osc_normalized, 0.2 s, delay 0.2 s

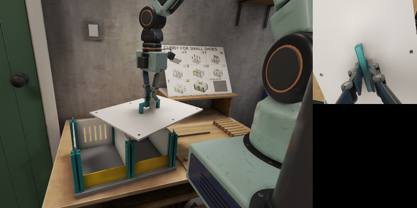R 450 132 234, 0 0 -100, -88 -48 0, 13. Base. Camera -166 328 453, 89 -32 -33, -32 -95 4

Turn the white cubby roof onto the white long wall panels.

[-0.010, 0.219, -0.018, 0.002, -0.005, -0.201, 1.00, 0.000, 0.000, 0.000]
